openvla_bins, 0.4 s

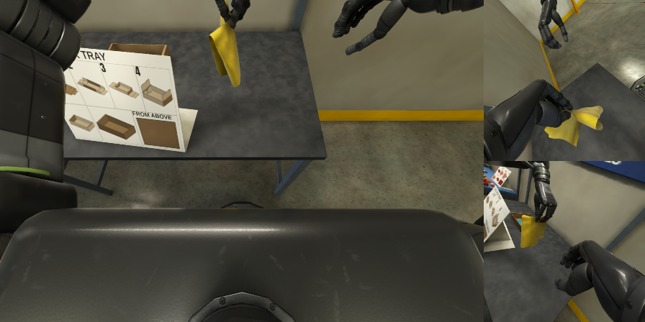R 220 -257 368, -35 28 89, -49 -87 9, 30, tips 15 24 124, 21 69 125, 4 69 125, -13 70 121, -28 72 109. L -24 -338 416, 0 39 92, -100 -3 2, 0, tips 14 -39 125, 24 -49 125, 4 -52 126, -13 -47 122, -28 -49 110. Base. Head 0 66. Camera 574, 0 -39 -92

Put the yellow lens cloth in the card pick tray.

128 128 128 128 128 128 79 128 128 128 128 128 128 128 128 128 128 128 128 128 128 128 128 128 128 128 128 128 0 128 128 128 128 128 128 128 128 128 128 128 128 128 128 128 165 205 128 128 128
